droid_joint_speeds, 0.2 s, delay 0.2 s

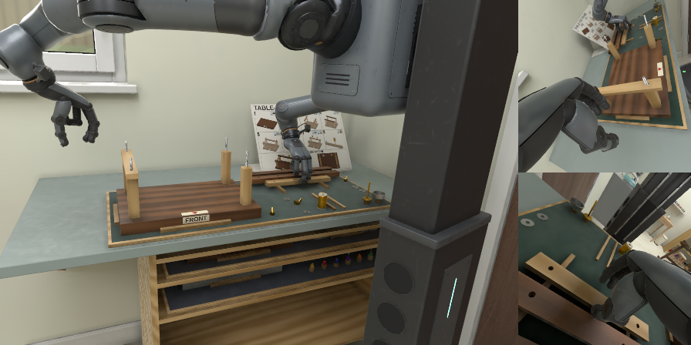R joints 47 43 -65 81 96 -93 -123, 466 -191 48, 0 0 -100, -97 26 0, 40, tips 17 19 123, 26 75 125, 6 75 125, -13 40 67. L joints 36 87 -42 74 129 -74 -81, 516 503 239, -1 1 -100, -37 93 1, 45, tips 16 -16 124, 26 -77 125, 6 -77 124, -13 -41 66. Torso joints 769. Base. Camera -419 670 432, 76 -58 -29, -60 -80 4

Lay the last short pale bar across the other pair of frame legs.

[-0.03, 0.02, -0.01, 0.05, -0.02, 0.03, 0.02, 0.58, 0.000, 0.000, 0.000, 0.000, 0.000, 0.000, 0.000, 0.000, 0.000, 0.000, 0.000, 0.000, 0.00, 0.01, 0.00, 0.01, 0.00, 0.00, 0.00, 0.53, 0.000, 0.000, 0.000, 0.000, 0.000, 0.000, 0.000, 0.000, 0.000, 0.000, 0.000, 0.000, 0.000, 0.000, 0.000, 0.00]
